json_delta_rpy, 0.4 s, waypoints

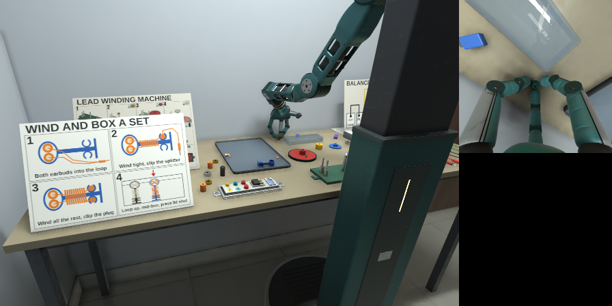R 510 46 16, 0 0 -100, -24 97 0, 21, tips 0 -19 153, 16 9 153, -16 9 152. Base. Camera -636 615 468, 88 -24 -40, -26 -97 1

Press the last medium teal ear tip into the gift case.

{"arm": {"position": {"x": 0.7, "y": 0.1, "z": -0.3}, "grip": 0.07, "thumb": {"thumb_x": 0.0, "thumb_y": 5.0, "thumb_z": 0.0}, "index": {"index_x": -5.0, "index_y": -3.0, "index_z": 0.0}, "middle": {"middle_x": 4.0, "middle_y": -2.0, "middle_z": 0.0}}}
